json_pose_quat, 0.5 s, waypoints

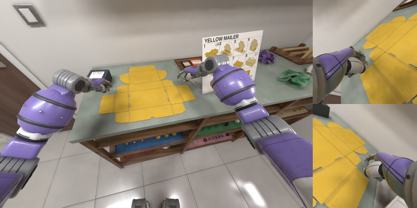R 660 -175 915, 9 5 -100, 90 41 10, 0, tips 33 78 94, 29 110 121, 5 40 64, -10 38 59. L 571 278 909, 10 0 -99, -99 0 -10, 0, tips 32 -78 94, 29 -110 121, 6 -40 64, -10 -38 59. Base. Head 0 50. Camera 161 0 1317, 64 0 -77, 0 -100 0
{"right": {"position": [0.660, -0.175, 0.915], "rotation": [0.024, 0.539, 0.841, 0.043], "gripper": 0.000, "thumb": [0.033, 0.078, 0.094], "index": [0.029, 0.110, 0.121], "middle": [0.005, 0.040, 0.064], "ring": [-0.010, 0.038, 0.059]}, "left": {"position": [0.571, 0.278, 0.909], "rotation": [0.038, -0.706, 0.707, -0.035], "gripper": 0.000, "thumb": [0.032, -0.078, 0.094], "index": [0.029, -0.110, 0.121], "middle": [0.006, -0.040, 0.064], "ring": [-0.010, -0.038, 0.059]}, "base": [0.000, 0.000, 0.000], "head": [0.000, 0.874]}

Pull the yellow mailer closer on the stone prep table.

{"right": {"position": [0.665, -0.174, 0.890], "rotation": [0.028, 0.541, 0.839, 0.045], "thumb": [0.032, 0.078, 0.095], "ring": [-0.010, 0.037, 0.060]}, "left": {"position": [0.575, 0.279, 0.890], "rotation": [0.039, -0.706, 0.706, -0.036]}}
